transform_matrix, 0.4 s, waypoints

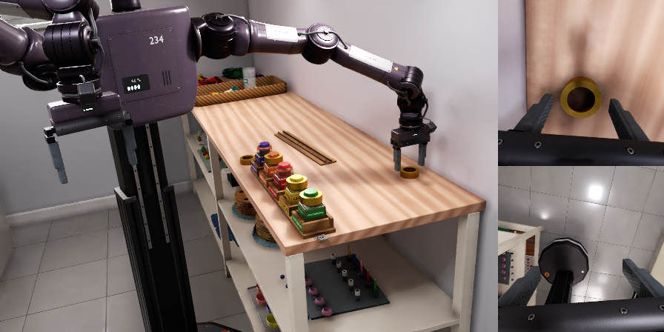R 464 -216 360, 0 0 -100, 0 -100 0, 110. L 279 752 38, 0 0 -100, -22 -98 0, 76. Base. Camera 1283 -353 639, -82 44 -36, 50 86 -10
right matrix: 1.000 0.001 -0.002 0.464 0.001 -1.000 -0.002 -0.216 -0.002 0.002 -1.000 0.360; gripper: 0.110
left matrix: 0.975 -0.222 -0.001 0.279 -0.222 -0.975 0.000 0.752 -0.001 0.000 -1.000 0.038; gripper: 0.076
base: 0.000 0.000 0.000

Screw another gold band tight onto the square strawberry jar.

right matrix: 1.000 0.001 -0.001 0.464 0.001 -1.000 0.000 -0.216 -0.001 0.000 -1.000 0.359
left matrix: 0.974 -0.225 -0.005 0.279 -0.225 -0.974 -0.004 0.752 -0.004 0.005 -1.000 0.016
